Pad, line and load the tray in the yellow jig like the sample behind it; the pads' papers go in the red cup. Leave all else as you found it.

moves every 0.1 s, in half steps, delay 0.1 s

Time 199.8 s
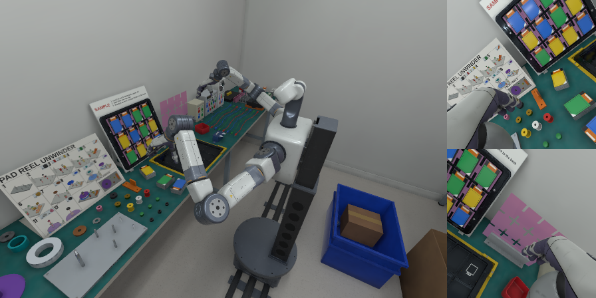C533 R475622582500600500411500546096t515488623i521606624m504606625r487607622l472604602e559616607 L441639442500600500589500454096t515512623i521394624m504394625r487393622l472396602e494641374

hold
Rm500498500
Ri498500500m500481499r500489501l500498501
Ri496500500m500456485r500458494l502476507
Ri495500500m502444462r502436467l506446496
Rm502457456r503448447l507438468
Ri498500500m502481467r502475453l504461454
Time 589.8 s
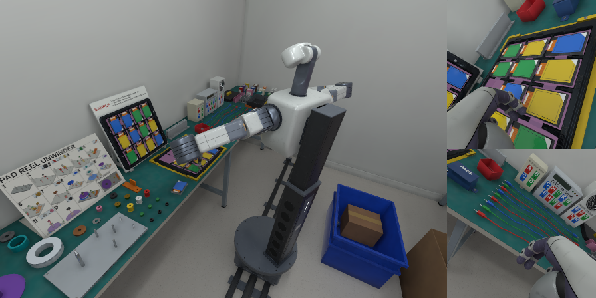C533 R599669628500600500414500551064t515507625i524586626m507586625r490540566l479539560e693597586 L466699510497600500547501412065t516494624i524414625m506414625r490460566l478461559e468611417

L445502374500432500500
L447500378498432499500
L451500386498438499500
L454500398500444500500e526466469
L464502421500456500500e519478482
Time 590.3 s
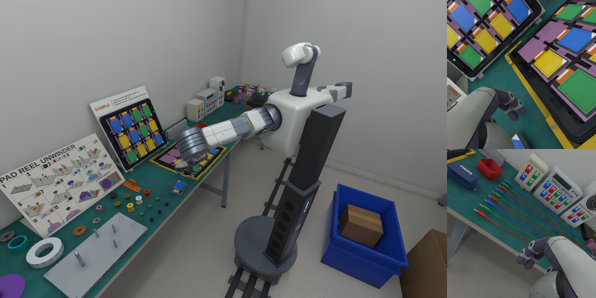C533 R599669628500600500414500551064t515507625i524586626m507586625r490540566l479539560e693597586 L452699478498600499589501454065t516494624i524414625m506414625r490460566l478461559e476595404

L476500445500468500500e514486485
L488502469498482499500
hold
hold
hold
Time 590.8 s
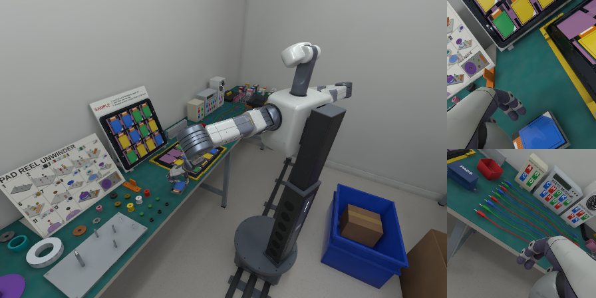C533 R599669628500600500414500551064t515507625i524586626m507586625r490540566l479539560e693597586 L448700468499600499596501472065t516494624i524414625m506414625r490460566l478461559e478593403

L499508502t499501500i500498500m500497500
L499516502
L500524500i500498500
L500524500t500501500
L500526500
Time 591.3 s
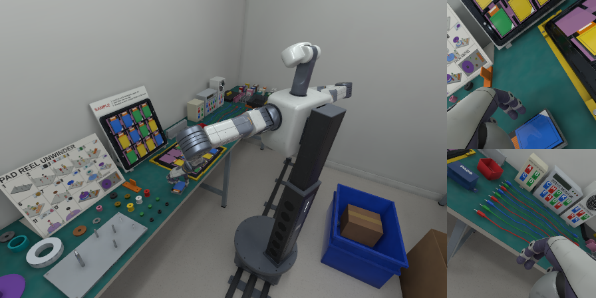C533 R599669628500600500414500551064t515507625i524586626m507586625r490540566l479539560e693597586 L448703468499600499596501472068t515495624i524412625m506411625r490460566l478461559e477595404

L500524500
L501516498
L500508500
hold
hold
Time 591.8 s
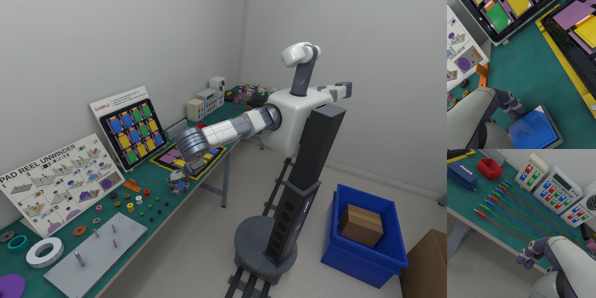C533 R599669628500600500414500551064t515507625i524586626m507586625r490540566l479539560e693597586 L448707468499600499596501472069t515495624i524412625m506411625r490460566l478461559e475598405

hold
Lt500495500i500505500m500505500
hold
Lm500505500
Lt500496500i500505500m500505500
Lt500496500i500505500m500505500
Lt500496500i500505500m500505500
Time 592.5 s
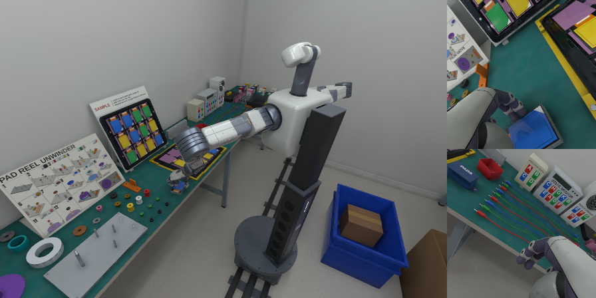C533 R599669628500600500414500551064t515507625i524586626m507586625r490540566l479539560e693597586 L448707468499600499596501472058t515490624i524417625m506417625r490460566l478461559e475598405

Lt500500499i500501500m501500500
Lt500495500i500502500m500502500r500500499l500500499
L499488504499504502500t500494500m500502499r500500497l501500497
L496468515499510502500t500492500i500503500m500503499
L490456540500524500500m500504499r500500497
L484458568500540500500r500500497l500500498
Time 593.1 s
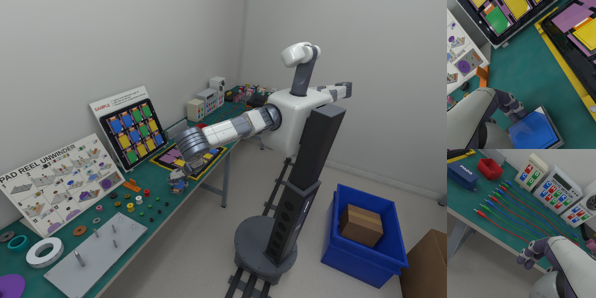C533 R599669628500600500414500551064t515507625i524586626m507586625r490540566l479539560e693597586 L448703470498600498595501468055t515489624i524419626m506419625r490460563l479461557e476596404

L479472592500556500500t501494500l500500498
L474486605500564500500r500499498
L471496608500566500500r500499498l500499498
L470500610500566500500
L472500607500566500500
